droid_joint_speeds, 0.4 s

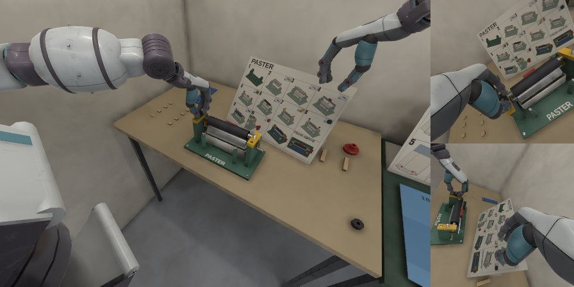R joints 119 15 -71 79 91 -71 -9, 785 181 1116, 0 2 -100, 30 95 2, 34, tips 21 31 153, 34 85 155, 9 85 154. L joints 120 101 -93 128 64 -59 42, 547 517 955, -1 1 -100, -99 -14 0, 15, tips 31 -41 152, 33 -78 154, 7 -74 153. Torso joints 395. Base. Head 47 45. Camera 204 61 1348, 49 51 -71, 73 -69 0

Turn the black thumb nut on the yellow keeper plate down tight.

[0.00, 0.00, 0.00, 0.00, 0.00, 0.00, 0.00, 0.71, 0.000, 0.000, 0.000, 0.000, 0.000, 0.000, 0.000, 0.000, 0.000, -0.04, 0.03, 0.04, -0.09, 0.33, 0.17, -0.60, 1.00, -0.011, 0.001, -0.001, 0.000, 0.000, 0.000, 0.000, 0.000, 0.000, 0.000, 0.000, 0.000, 0.000, 0.00, 0.00]
